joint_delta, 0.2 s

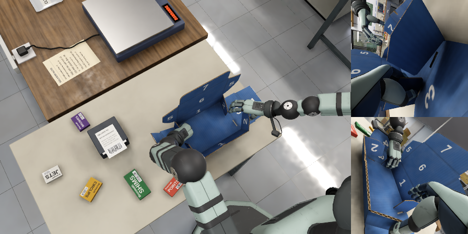R joints 110 54 43 118 1 13 -86, 501 -126 76, 24 24 -94, 66 67 34, 73, tips 12 -4 104, 18 82 105, 3 82 105, -10 82 102. L joints 116 -1 -8 93 -44 5 -87, 552 108 19, 42 3 -91, -9 100 -1, 0, tips 10 -33 103, 18 -43 104, 4 -42 104, -10 -42 101. Torso joints 744. Base. Camera 211 340 1210, 32 -19 -93, -45 -89 3

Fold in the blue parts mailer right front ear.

R493451513492496496512498t500502501i500500499m501500500r500500500 L480502501484504493504500t508467481i498517490m501510495r501504498 T499 B500500500
